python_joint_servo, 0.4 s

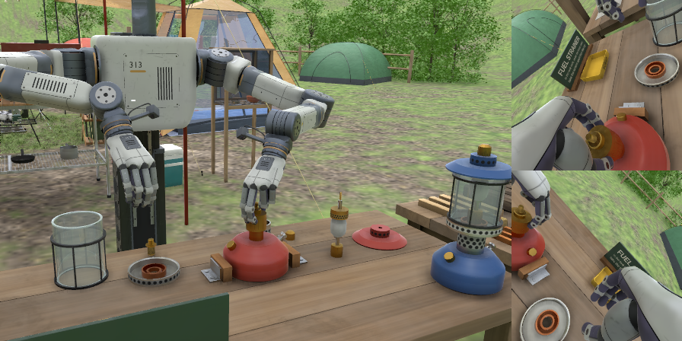R joints 92 47 -102 116 -127 60 -116, 543 -131 192, 0 0 -100, 96 29 0, 32, tips 15 23 125, 21 70 126, 4 71 125, -12 71 122, -28 73 109. L joints 65 43 -73 94 74 -54 -4, 589 122 135, 0 0 -100, -62 79 0, 40, tips 15 -17 124, 24 -72 126, 6 -72 125, -10 -43 56, -22 -42 51. Torso joints 698. Base. Camera 1548 -340 524, -87 42 -26, 43 90 2
right.servo_j([1.611, 0.827, -1.784, 2.026, -2.211, 1.040, -2.025])
right.gripper.move(0.032)
right.move_thumb(0.015, 0.023, 0.125)
right.move_index(0.021, 0.070, 0.126)
right.move_middle(0.004, 0.071, 0.125)
right.move_ring(-0.012, 0.071, 0.122)
right.move_little(-0.028, 0.073, 0.109)
left.servo_j([1.136, 0.743, -1.278, 1.642, 1.297, -0.940, -0.072])
left.gripper.move(0.040)
left.move_thumb(0.015, -0.017, 0.124)
left.move_index(0.024, -0.072, 0.126)
left.move_middle(0.006, -0.072, 0.125)
left.move_ring(-0.010, -0.043, 0.056)
left.move_little(-0.022, -0.042, 0.051)
torso.move(0.698)
base.move(0.000, 0.000, 0.000)

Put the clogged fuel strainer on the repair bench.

right.servo_j([1.610, 0.827, -1.785, 2.026, -2.212, 1.039, -2.025])
right.move_index(0.021, 0.070, 0.125)
right.move_ring(-0.013, 0.071, 0.122)
right.move_little(-0.027, 0.073, 0.109)
left.servo_j([1.039, 0.667, -1.203, 1.810, 0.671, -1.279, 0.932])
left.gripper.move(0.025)
left.move_thumb(0.017, -0.040, 0.119)
left.move_index(0.022, -0.060, 0.123)
left.move_middle(0.006, -0.062, 0.122)
